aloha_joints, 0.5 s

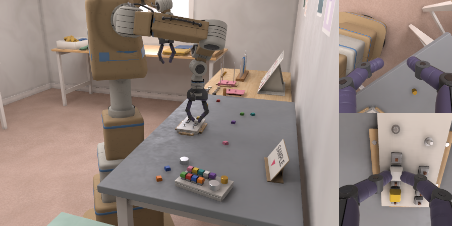R joints 83 19 -113 104 -67 -13 30, 317 -168 881, 0 0 -100, -81 58 0, 10, tips 0 -13 144, 0 14 145. L joints 123 50 -121 129 -74 13 4, 306 321 1061, 0 1 -100, 94 33 0, 32, tips 0 24 147, 0 -24 147. Torso joints 599. Base. Camera -132 -1377 1378, 24 91 -34, 97 -26 -1
[2.150, 0.873, -2.105, 2.251, -1.293, 0.227, 0.078, 0.25, 0.000, 0.024, 0.147, 0.000, -0.024, 0.147, 1.446, 0.331, -1.966, 1.815, -1.172, -0.223, 0.517, 0.08, 0.000, -0.013, 0.144, 0.000, 0.014, 0.145, 0.599, 0.000, 0.000, 0.000]

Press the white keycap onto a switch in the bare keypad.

[2.153, 0.875, -2.104, 2.256, -1.294, 0.228, 0.081, 0.25, 0.000, 0.024, 0.147, 0.000, -0.024, 0.147, 1.488, 0.349, -1.940, 1.876, -1.213, -0.197, 0.562, 0.15, 0.000, -0.017, 0.145, 0.000, 0.017, 0.146, 0.599, 0.000, 0.000, 0.000]
